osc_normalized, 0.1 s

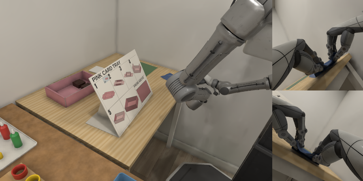R 445 -248 30, 80 19 -56, 55 12 83, 0, tips 17 41 135, 23 55 136, 6 53 136, -11 51 132. L 444 -177 32, 63 -57 -52, -41 33 -85, 0, tips 17 -41 135, 26 -53 135, 7 -54 136, -11 -51 132. Base. Camera -43 835 630, 57 -62 -54, -70 -71 7

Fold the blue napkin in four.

[0.032, -0.002, 0.033, -0.003, 0.049, -0.017, 0.99, 0.000, 0.000, 0.000, 0.000, 0.000, 0.000, 0.000, 0.000, 0.000, 0.000, 0.000, 0.000, 0.036, -0.005, 0.037, 0.002, 0.026, -0.003, 1.00, 0.000, 0.026, 0.013, 0.003, -0.012, 0.006, 0.006, -0.006, 0.006, 0.000, 0.000, 0.000, 0.000, 0.000, 0.000]
